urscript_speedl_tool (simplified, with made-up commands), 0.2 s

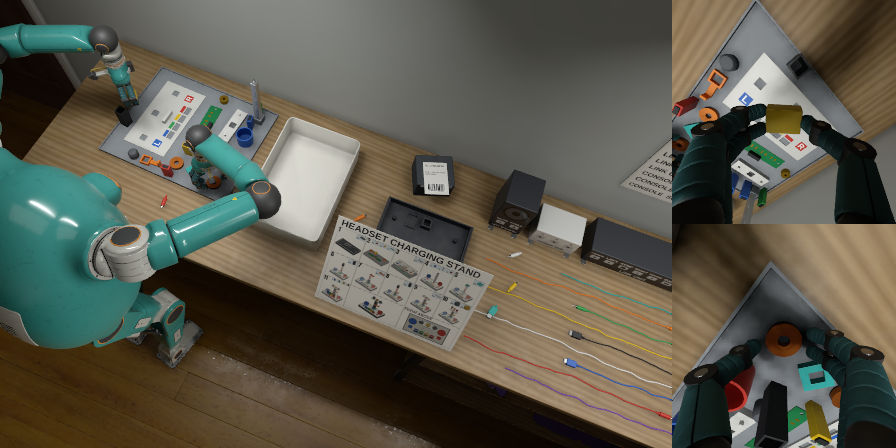R -307 1460 811, 0 100 0, -93 0 -36, 50, tips 0 -34 146, 12 33 147, -12 33 147. L -558 1332 1029, 0 100 0, -31 0 95, 35, tips 0 26 145, 12 -26 146, -12 -26 146. Base. Camera 1492, 5 91 42, 100 -6 0

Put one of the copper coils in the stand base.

right: speedl(in_tool([0.002, 0.000, 0.046, 0.00, 0.01, 0.01]), a=5)
right: rq_move(154)
right: set_thumb([0.000, 0.000, 0.000])
right: set_index([0.000, 0.000, 0.000])
right: set_middle([0.000, 0.000, 0.000])
left: speedl(in_tool([0.000, 0.000, 0.000, 0.00, 0.00, 0.00]), a=5)
left: rq_move(214)
left: set_thumb([0.000, 0.000, 0.000])
left: set_index([0.000, 0.000, 0.000])
left: set_middle([0.000, 0.000, 0.000])
set_base([0.000, 0.000, 0.00])
